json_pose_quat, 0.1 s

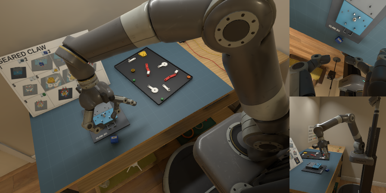R 377 416 935, -35 0 -94, 38 -91 -15, 40, tips 0 -33 158, 30 123 158, 0 30 160, -30 125 157. Base. Camera 53 415 1474, 53 -27 -80, -50 -87 -4
{"arm": {"position": [0.377, 0.416, 0.935], "rotation": [0.040, -0.962, -0.206, 0.174], "gripper": 0.040, "thumb": [0.000, -0.033, 0.158], "index": [0.030, 0.123, 0.158], "middle": [0.000, 0.030, 0.160], "ring": [-0.030, 0.125, 0.157]}, "base": [0.000, 0.000, 0.000]}

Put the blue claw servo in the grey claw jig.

{"arm": {"position": [0.370, 0.417, 0.919], "rotation": [0.007, -0.981, -0.052, 0.188], "thumb": [0.000, -0.032, 0.158], "index": [0.030, 0.125, 0.157], "middle": [0.000, 0.031, 0.160], "ring": [-0.030, 0.125, 0.156]}}
